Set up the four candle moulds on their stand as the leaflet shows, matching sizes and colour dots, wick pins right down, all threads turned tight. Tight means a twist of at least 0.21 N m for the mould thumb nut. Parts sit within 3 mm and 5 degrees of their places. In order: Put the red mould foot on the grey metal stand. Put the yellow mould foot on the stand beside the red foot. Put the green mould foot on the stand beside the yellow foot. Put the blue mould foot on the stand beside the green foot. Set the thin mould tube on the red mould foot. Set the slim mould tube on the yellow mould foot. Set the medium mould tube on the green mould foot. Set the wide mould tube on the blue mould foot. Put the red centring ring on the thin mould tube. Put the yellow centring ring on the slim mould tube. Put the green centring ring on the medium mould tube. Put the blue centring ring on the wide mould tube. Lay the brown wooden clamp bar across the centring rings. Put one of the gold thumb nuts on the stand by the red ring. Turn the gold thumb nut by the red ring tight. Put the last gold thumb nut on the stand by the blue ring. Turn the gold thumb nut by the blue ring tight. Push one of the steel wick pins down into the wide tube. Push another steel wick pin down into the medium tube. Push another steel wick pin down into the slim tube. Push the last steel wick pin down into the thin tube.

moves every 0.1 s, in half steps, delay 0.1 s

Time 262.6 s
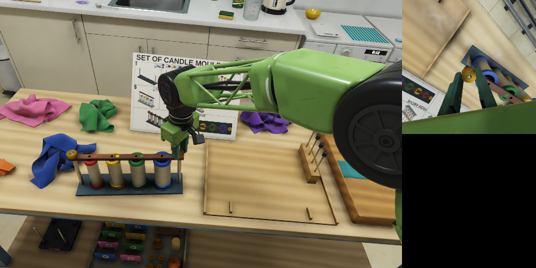C543 R497655389500600500441500419027e564544309

R500500500500500500510
hold
hold
hold
R500500500500498500500
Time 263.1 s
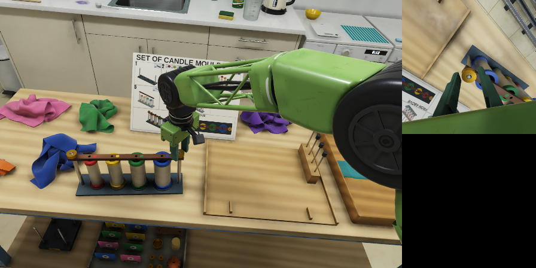C543 R497655389500600500441500419037e564544309

R500500500500484500500
R500498500500468500500
R500498500500448500500
R500500500500430500500
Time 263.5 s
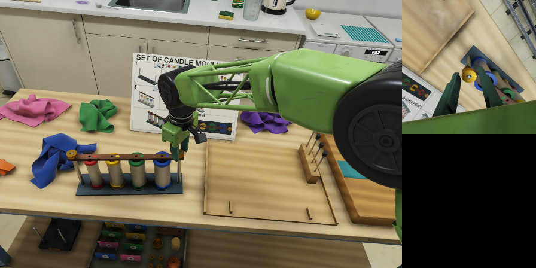C543 R497655389500600500452500413037e564544308

R500502500500424500500
R500500500500422500500
R500500500500422500500
R500500500500424500500
